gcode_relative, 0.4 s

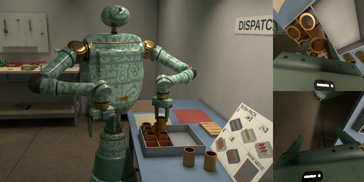R 352 -238 156, 0 0 -100, 0 100 0, 110. L 328 143 144, 0 0 -100, 95 30 0, 55. Base. Camera 1352 -695 634, -81 53 -24, 54 84 1

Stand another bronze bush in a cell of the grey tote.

T2 G91 G1 X-0.6 Y0.2 Z-8.8 A0.0 B0.0 C0.0 S44.9
